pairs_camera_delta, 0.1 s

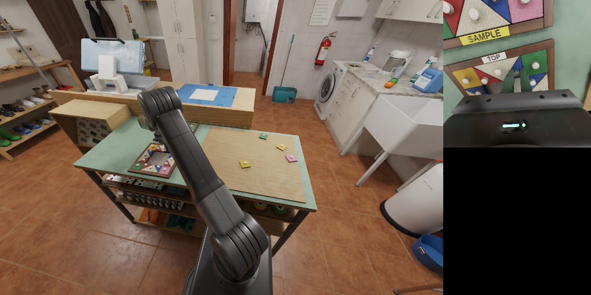R -317 10 941, 0 74 67, 94 22 -25, 12. Base. Head 11 42. Camera 666, 0 -74 -67

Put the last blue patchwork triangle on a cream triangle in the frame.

grip=+16 | base forward=+0 left=+0 turn_left=+0.0
